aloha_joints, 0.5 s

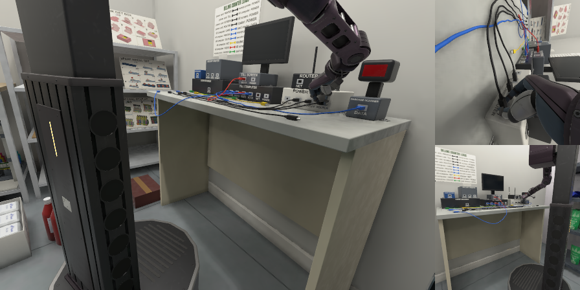R joints 4 53 -3 52 -65 54 38, 440 -494 889, 60 -22 -77, 34 94 0, 5, tips 15 28 105, 13 52 105, 6 38 53, -9 36 47, -18 35 43. Torso joints 813. Base. Camera -336 -568 939, 81 50 -31, 54 -84 6
[0.079, 0.924, -0.051, 0.911, -1.141, 0.945, 0.661, 0.06, 0.015, 0.028, 0.105, 0.013, 0.052, 0.105, 0.006, 0.038, 0.053, -0.009, 0.036, 0.047, -0.018, 0.035, 0.043, 0.813, 0.000, 0.000, 0.000]

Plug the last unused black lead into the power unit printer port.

[0.016, 0.945, -0.030, 0.986, -1.130, 0.917, 0.697, 0.14, 0.014, 0.022, 0.104, 0.013, 0.057, 0.105, 0.006, 0.036, 0.061, -0.008, 0.034, 0.054, -0.018, 0.033, 0.047, 0.813, 0.000, 0.000, -0.001]
